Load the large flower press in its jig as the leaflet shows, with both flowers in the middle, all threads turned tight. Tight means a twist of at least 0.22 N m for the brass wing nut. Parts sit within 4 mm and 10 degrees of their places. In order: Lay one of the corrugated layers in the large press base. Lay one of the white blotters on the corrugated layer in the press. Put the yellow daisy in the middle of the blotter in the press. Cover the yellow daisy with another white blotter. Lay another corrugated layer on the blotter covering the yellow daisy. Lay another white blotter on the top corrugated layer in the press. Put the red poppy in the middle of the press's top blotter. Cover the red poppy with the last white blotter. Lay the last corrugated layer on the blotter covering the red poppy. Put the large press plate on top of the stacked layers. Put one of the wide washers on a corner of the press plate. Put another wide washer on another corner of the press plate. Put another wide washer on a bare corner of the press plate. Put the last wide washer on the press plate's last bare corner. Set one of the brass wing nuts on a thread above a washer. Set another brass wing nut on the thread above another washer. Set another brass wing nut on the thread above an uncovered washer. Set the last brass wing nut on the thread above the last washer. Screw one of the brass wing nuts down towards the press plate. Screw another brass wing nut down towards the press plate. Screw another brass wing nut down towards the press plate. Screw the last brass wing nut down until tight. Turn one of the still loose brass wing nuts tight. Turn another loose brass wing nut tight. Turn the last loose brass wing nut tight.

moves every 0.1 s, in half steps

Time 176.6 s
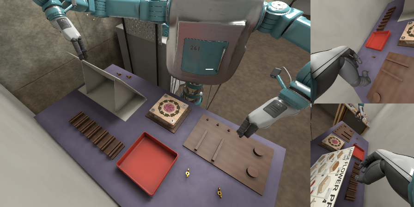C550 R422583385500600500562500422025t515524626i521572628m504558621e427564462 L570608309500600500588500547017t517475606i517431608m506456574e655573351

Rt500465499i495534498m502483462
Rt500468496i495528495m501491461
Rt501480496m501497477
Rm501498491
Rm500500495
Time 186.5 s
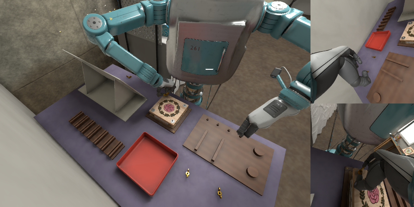C550 R509651390500600500592500540019t517523607i517571608m506544563e435569410 L570608308500600500588500547017t517475606i517431608m506456574e655573351

Rt500501499i500497499
Rt499500500i500499500m500499500
Rt500499500i500501500
Rt500498500i500502500
R500502500t500497500i500502500
Rt500497500i500503500
Rt499495500i499506499m500500504
Ri499505499m500500506
Rm500500508
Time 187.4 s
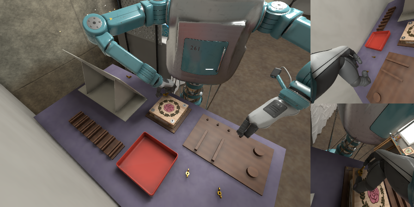C550 R509651390500600500592500540028t516517607i516577607m506544566e435569410 L570608308500600500588500547017t517475606i517431608m506456574e655573351

Rm500500506
Rm500500505
hold
R500488500
R500468500
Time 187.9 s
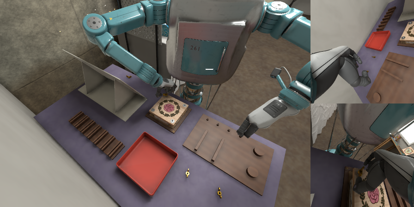C550 R509650390500600500592500540029t516517607i516578607m506544574e435569410 L570608308500600500588500547017t517475606i517431608m506456574e655573351

R490448503500502500500
R478436509497508499500
R452448520494516496500e463480594
R421482534491526492500e459502644
R406506546489532491500e469524681
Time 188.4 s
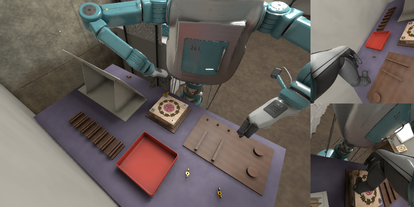C550 R499638394503600495596498529029t516517607i516578607m506544574e427565431 L570608308500600500588500547017t517475606i517431608m506456574e655573351

R400514549489534491500
R400514549489532493500
R404514553491530492500
R408516560494528496500
R414516570499526498500
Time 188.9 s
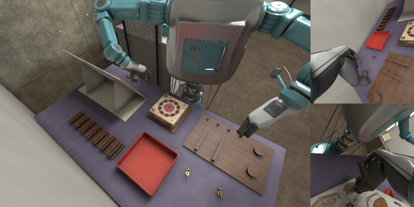C550 R474642408508598484600492500029t516517607i516578607m506544574e432571477 L570608308500600500588500547017t517475606i517431608m506456574e655573351

R424514577504522501500
R435512584509516503500
R443512590515512506500
R448512593517510507500
R456520590517508507500e536486541
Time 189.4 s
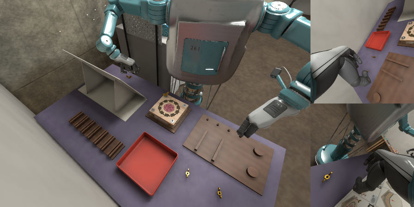C550 R456645432503600492599495485029t516517607i516578607m506544574e446569497 L570608308500600500588500547017t517475606i517431608m506456574e655573351

R460532585516506505500e529494530
R470544562512504504500
R485550530
R496540508
R500520500503500501500
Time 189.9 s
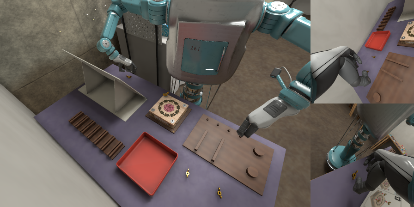C550 R450656445500600500598500481029t516517607i516578607m506544574e448569500 L570608308500600500588500547017t517475606i517431608m506456574e655573351

hold
hold
hold
hold
R499516498
R497534499
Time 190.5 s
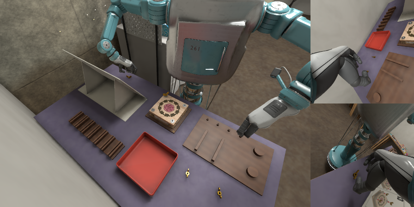C550 R450658445500600501598500481029t516517607i516578607m506544574e447570499 L570608308500600500588500547017t517475606i517431608m506456574e655573351

R498540501
R500534500
R500520500
hold
hold
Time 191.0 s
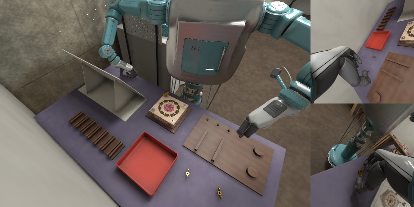C550 R450665445500600501598500481029t516517607i516578607m506544574e445572496 L570608308500600500588500547017t517475606i517431608m506456574e655573351

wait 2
Rt501505500i501495501
hold
Ri500495500
Rt500503500i500495500
Ri500495500
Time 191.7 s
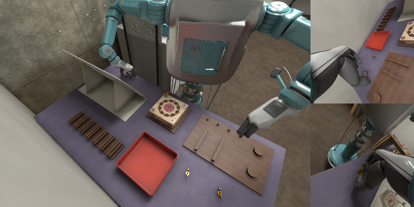C550 R450665445500600501598500481021t517522607i517572608m506544574e445572496 L570608308500600500588500547017t517475606i517431608m506456574e655573351

Ri501495500
Rt500498499i500499499
Rt500501499i500498498m500500498
Rt500503499i500497498m500500497
Rt501505499i501496499m500500497
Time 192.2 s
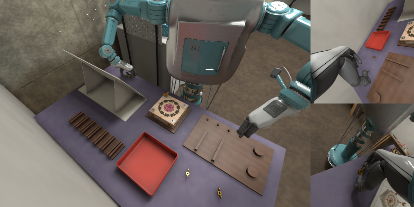C550 R450665445500600501598500481020t517521606i517569607m506544573e445572496 L570608308500600500588500547017t517475606i517431608m506456574e655573351

Ri501496499m500500497
Rt500504499i500495499m500500497
Rm500500497
R500492500i501495499m500500497
R500478500
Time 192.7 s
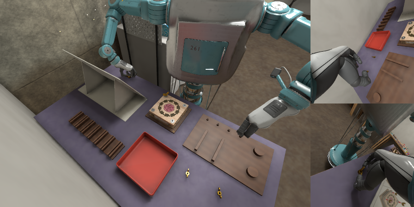C550 R450664445500600500598500481018t517523607i517569608m506544567e445572496 L570608308500600500588500547017t517475606i517431608m506456574e655573351

R502456499m500500497
R503430497e526484529
R515420480501502497500m500500497
R533426453506506492500
R548442429511508488500
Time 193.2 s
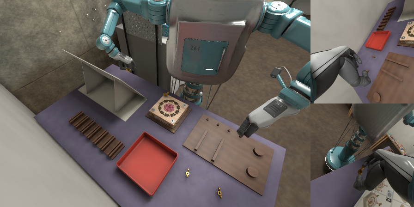C550 R453647441502600502598498479018t517523607i517569608m506544563e448568500 L570608309500600500588500547017t517475606i517431608m506456574e655573351

R556458414511510488500m500501499
R561468409511512488500
R562472408511512488500 L500500500
R562476408509514489500
R562480408506516492500
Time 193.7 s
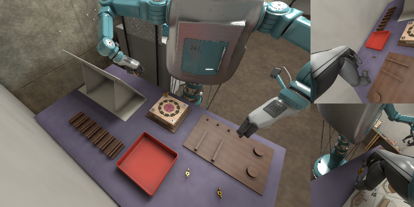C550 R470638417513598512595491469019t517523607i517569608m506545563e434568481 L570608308500600500588500547017t517475606i517431608m506456574e655573351

R562484408503518495500
R562490408501520497500
R562496406499522503500
R561500404498524507500
R563502404496526508500
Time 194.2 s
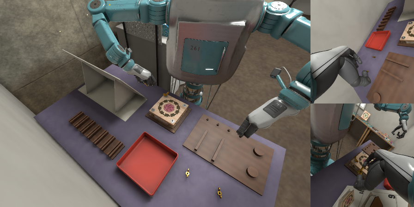C550 R485636395515598512588492454019t517523607i517569608m506545563e426569456 L570608308500600500588500547017t517475606i517431608m506456574e655573351

R563506404492526509500e497498387
R561506404491526511500e506492382
R561506404494526513500e514488377
R561508404493526511500
R561508404493526511500
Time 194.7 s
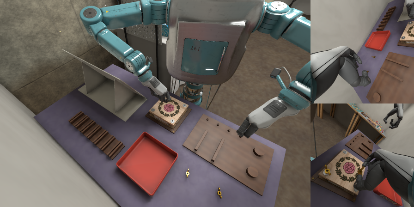C550 R503637366507600505574498433019t517523607i517569608m506545563e429568423 L570608308500600500588500547017t517475606i517431608m506456574e655573351

R561514409493524511500
R554524415493522511500
R538538437494518508500
R517550467
R501544491
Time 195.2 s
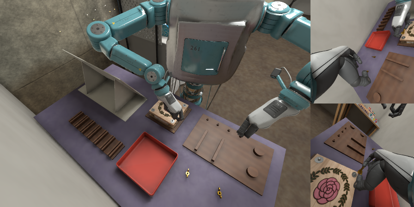C550 R515645348500600501562501422019t517523607i517569608m506545563e440575402 L570608308500600500588500547017t517475606i517431608m506456574e655573351

R497522499
hold
R497500499498500501500
hold
hold
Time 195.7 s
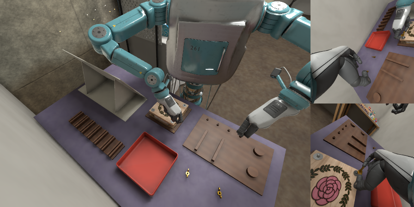C550 R515648348500600500562500422019t517523607i517569608m506545563e440577402 L570608308500600500588500547017t517475606i517431608m506456574e655573351

R500500500
hold
hold
R502506499
R502512499
R502514499
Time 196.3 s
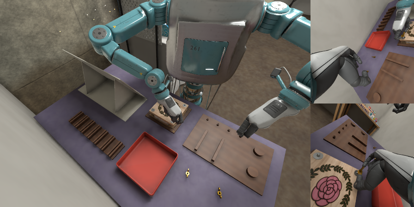C550 R515650348500600500562500422019t517523607i517569608m506545563e441577402 L570608308500600500588500547017t517475606i517431608m506456574e655573351

R500514500
R500510500
hold
hold
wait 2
Rt500501499i500497499 L483516493500492500500t499505500i500494499
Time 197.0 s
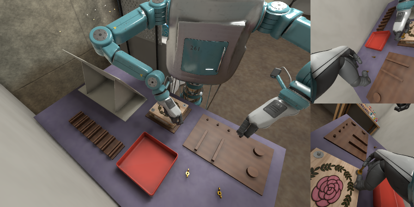C550 R515651348500600500562500422019t517523607i517569608m506545563e441579402 L570608308500600500588500547017t517475606i517431608m506456574e655573351

Rt501500500i500499500 L466532486500482500500t498508501i499492500
Rt500499500i500501500 L451546480500472500500i499493500
R500496500t500498500i500502500 L442552477500468500500
R500478500t499497500i500502500 L437558476500466500500
R497456499t499497500i500503500e496468499 L437558474498466501500t500501500
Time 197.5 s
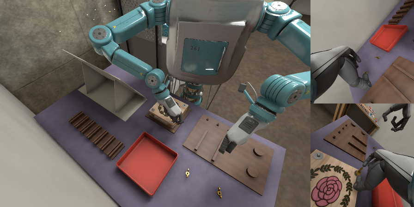C550 R515648348500600500562500422023t517520607i517572608m506545563e441578402 L555622302500600501572499570028t516483607i516423608m506456574e642578346

R491434499499502503500t499495500i499506499m500499504 L437558474498466501500
R483418499499506504500m500499506 L437558476498466501500
R460416499497514511500t500498500m500500506 L438558476498464501500
R436422496495520518500m500500506 L437560474500464500500
R425424495492524521500m500500506 L437560474500466500500e406522503
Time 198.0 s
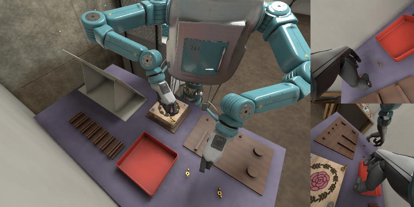C550 R504627347490599497552503415029t516517607i516577607m506544571e436565407 L539638296500600501546499589029t516484607i516423608m506456574e621586344

R423426496492524521500 L439560476498466501500
R423426496493524523500e487454532 L447566480498470501500
R423428496495524523500 L459572484498478501500
R423428496494524521500 L477564489498488501500
R422428498494524519500 L492550496
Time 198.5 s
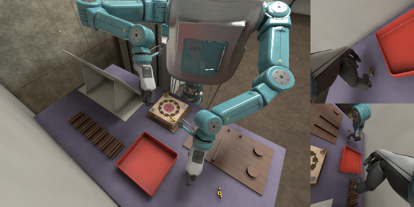C550 R483607346470595495531505405029t516517607i516577607m506544574e433555416 L528654291500600500527500596029t516484607i516423608m506456574e600593348

R420432505495524516500 L500528500
R417436510494526515500
R414440520494524508500e486488555
R411446529497524503500 L500500500
R410454540497524497500
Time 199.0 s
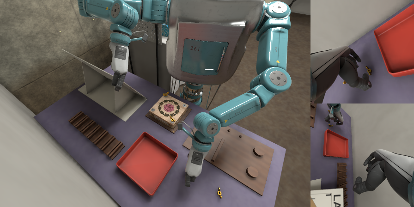C550 R459591352462593499509502400029t516517607i516577607m506544574e429552430 L528657292499600500528500596029t516484607i516423608m506456574e599595349

R411460548496522493500
R411468556496520487500
R414474564498520482500
R416480570496518476500
R419486575496518474500
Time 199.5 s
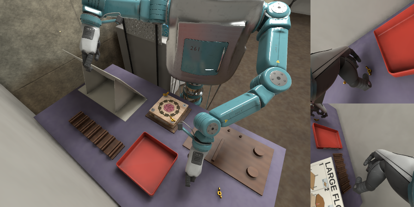C550 R436584369479598501490499400029t516517607i516577607m506544574e426561454 L528657291499600500528500596029t516484607i516423608m506456574e599595349

R422494578497516472500
R428498574499514471500
R442498559499510477500
R459498543499508484500
R478498522
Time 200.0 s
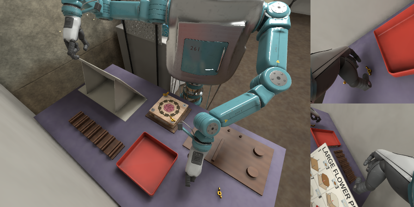C550 R422583385500600500480500402029t516517607i516577607m506544574e430570470 L528657292499600500528500596029t516484607i516423608m506456574e599595349

R492500507
hold
R502500499500500500500
hold
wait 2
L500518500
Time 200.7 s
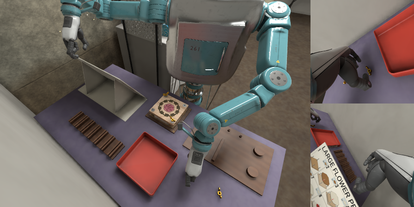C550 R421583385500600500480500402029t516517607i516577607m506544574e430570471 L528657291499600500528500596029t516484607i516423608m506456574e599595349

L497534499
L498538501
L500532500499498498500
L502520499
L500508500500500500500
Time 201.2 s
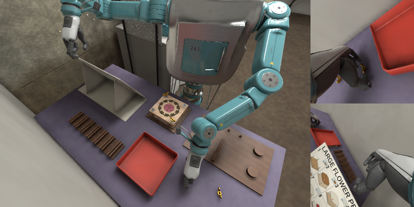C550 R421583385500600500480500402029t516517607i516577607m506544574e430570471 L528665291500600500527500596029t516484607i516423608m506456574e596598352

hold
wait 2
Lt500498500i500503500
Lt501495500i501505500
Lt501494500i501505500
Li501505500
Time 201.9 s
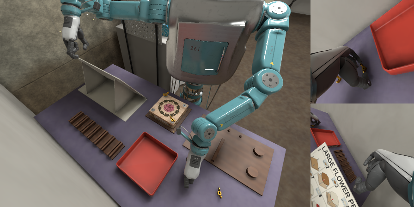C550 R422583385500600500480500402029t516517607i516577607m506544574e430570471 L528665291500600500527500596023t516480607i517427608m506456574e596598352

Li500505500
Lt500499499i500505500
Lt500502499i500501499
Lt500499498i501502498m500500497
Lt500497499
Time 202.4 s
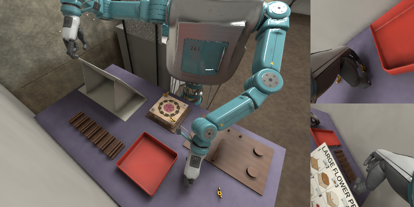C550 R421583385500600500480500402029t516517607i516577607m506544574e430570471 L528665291500600500527500596021t517479606i517431607m506456573e596598352

Lt500495499i500504499m500500497
Lm500500497
Li500505499m500500497
Li501505499m500500497
L500498500m500500497
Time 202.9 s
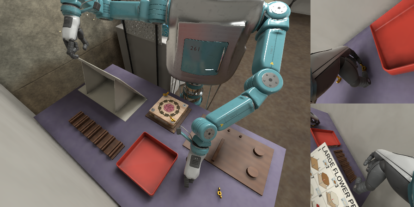C550 R421583385500600500480500402029t516517607i516577607m506544574e430570471 L528665291500600500527500596019t517477606i517431608m506456568e596598352

L500488500m500500497
L500472500e510482491
Re501506496 L500446500m500500497
L496426506502502499500
L480424523505508496500
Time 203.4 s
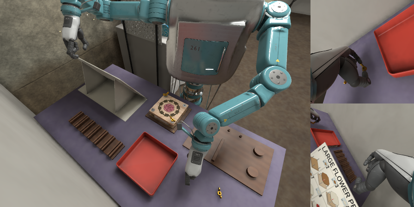C550 R422583385500600500480500402029t516517607i516577607m506544574e430571470 L528654292500600500527500596018t517477607i517431608m507456564e599593349

L460428545508516491500m500499499
L445442562513522489500
L436460576515526489500e453468505
L436470580513528489500e452462507
L439474583511530490500e457468510
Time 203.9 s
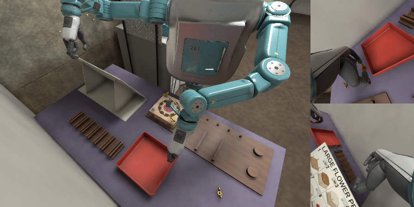C550 R421583385500600500480500402029t516517607i516577607m506544574e430571470 L514640309510599509546487588019t517477607i517431608m507455563e590584349

L445478590509532495500e467482509
L451484594506532498500
R500500500 L458492596501532504500
L463498600498534507500
L468502601497534511500
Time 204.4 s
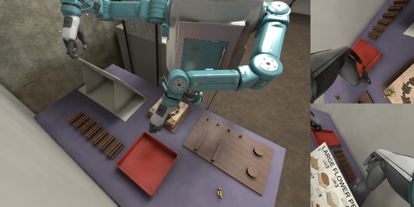C550 R421583385500600500480500402029t516517607i516577607m506544574e430571470 L502637332514599509567484572019t517477607i517431608m507455563e586583350

L472506600496534514500
L474508601496534514500e503516503
L475508599496532512500e496516508
L477520590496530512500e494532515
L480534574497526511500
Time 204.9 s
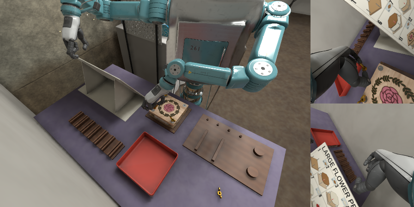C550 R421583385500600500480500402029t516517607i516577607m506544574e430571470 L494639360503600501589497546019t517477607i517431608m507455563e585589352

L489544544498514507500
L497546516499504503500
L501530502
L500510500
hold
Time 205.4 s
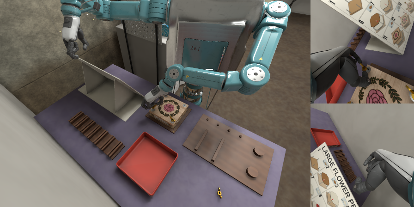C550 R421583385500600500480500402029t516517607i516577607m506544574e430571471 L492648366500600500592500540019t517477607i517431608m507455563e585595355

hold
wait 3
L497506499
L494510500e496514508
Le496514508
L498504501
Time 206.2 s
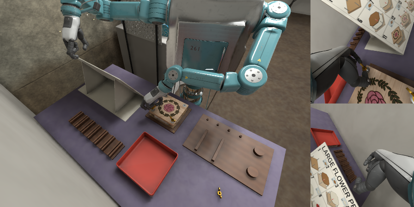C550 R421583385500600500480500402029t516517607i516577607m506544574e430571470 L491649366500600500592500540019t517477607i517431608m507455563e585597356

L500506500
L500512500e502518508
L500510500
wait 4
Lt500499500i500503499
Lt499500500i500501500
Lt500501500i500499500
Lt500502500i500498500
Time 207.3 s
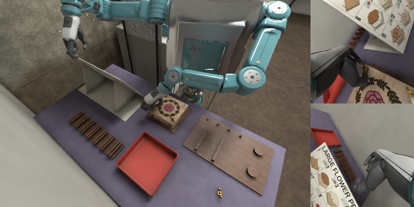C550 R421583385500600500480500402029t516517607i516577607m506544574e430571470 L491651366500600500592500540020t517477607i517430608m507455563e585600357

Lt500503500i500497500
Lt500503500i500497500
Lt499505500i499494500m500501504
Lm500501506
Lm500500506
Lm500500506
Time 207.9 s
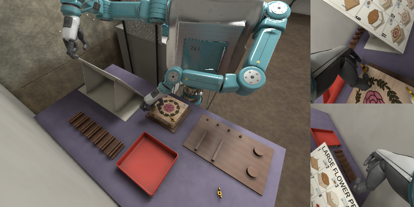C550 R421583385500600500480500402029t516517607i516577607m506544574e430571470 L491651366500600500592500540029t516484607i516423608m507456567e585600357

Lm500500505
Lm500501504
L500488500m500500502
L500466500
L506446492500498500500
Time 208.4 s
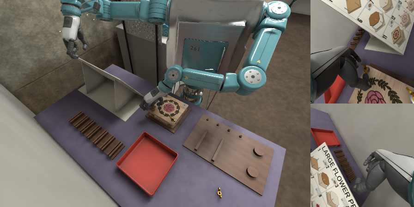C550 R421583385500600500480500402029t516517607i516577607m506544574e430571470 L491648366500600500592500540030t516484607i516423608m506456574e585598357

L516436478500492500500
L532450456500484500500
L548480429500476500500
L561502410500470500500
L564510407500468500500e558498479
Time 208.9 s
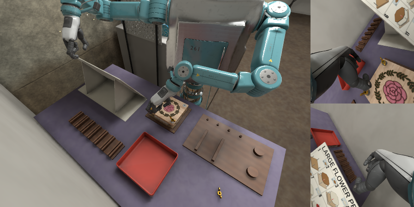C550 R421583385500600500480500402029t516517607i516577607m506544574e430571470 L500639354500600500585500553030t516484607i516423608m506456574e594595351

L564512407500468500500
L564510407500468500500
L564510407500466500500
L564510407499466498500
L564512407499468498500e540494493
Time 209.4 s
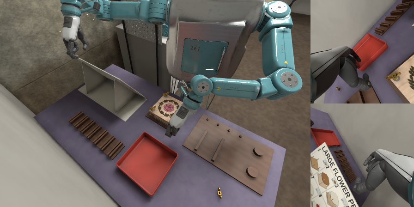C550 R421583385500600500480500402029t516517607i516577607m506544574e430571470 L519642327500600500563500578030t516484607i516423608m506456574e608595347

L564510407500468500500e535492493
L564510407500468500500e530494496
L564510407500468500500e524496496
L562510408500468500500
L564510407500468500500
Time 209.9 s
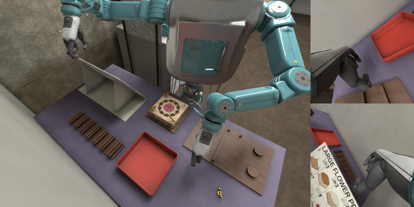C550 R421583385500600500480500402029t516517607i516577607m506544574e430571470 L535644304500600501540500592030t516484607i516423608m506456574e616594346

L564510407497468499500
L564510407497468499500
L560516413500468500500
L555528419500472500500
L541540440498480501500
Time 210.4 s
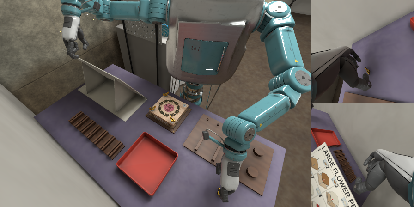C550 R421583385500600500480500402029t516517607i516577607m506544574e430571470 L553649278500600501509499600030t516484607i516423608m506456574e614593346

L520550470497490499500
L504542492
L500522500
hold
hold
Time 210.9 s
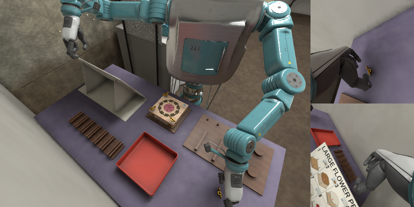C550 R421583385500600500480500402029t516517607i516577607m506544574e430571470 L556657274500600500504500600030t516484607i516423608m506456574e610596347

hold
hold
L500518500
L498534501501498502500
L498540501
L500534500
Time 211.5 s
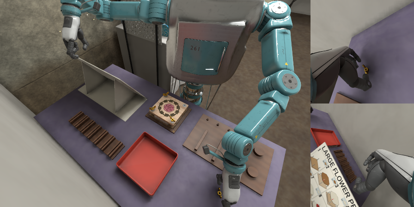C550 R421583385500600500480500402029t516517607i516577607m506544574e430571470 L555663274500600500503500600030t516484607i516423608m506456574e608598349

L500520500
Le497496499
hold
hold
hold
Lt501495500i501505500
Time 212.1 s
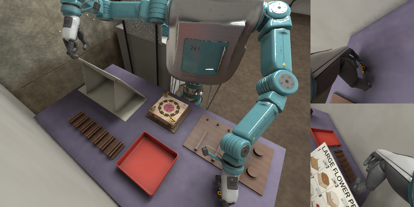C550 R421583385500600500480500402029t516517607i516577607m506544574e430571470 L555665274500600500504500600030t516484607i516423608m506456574e607598349

hold
Li501505500
Lt500497500i500505500
Li500505500
Lt500498500i500505500
